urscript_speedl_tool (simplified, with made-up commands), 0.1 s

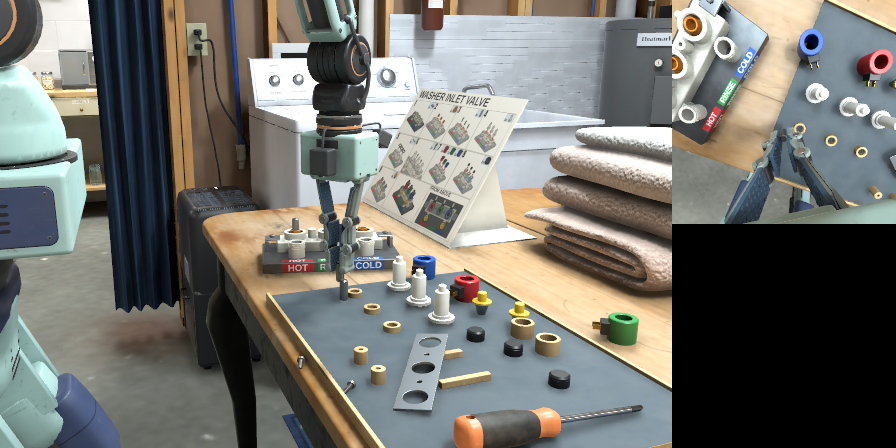R 4 292 930, 0 100 0, 83 0 -56, 11. Camera 1112, 0 25 97, 100 0 0

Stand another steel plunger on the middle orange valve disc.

speedl(in_tool([0.076, -0.063, -0.167, 0.00, 0.00, 0.00]), a=5)
rq_move(240)
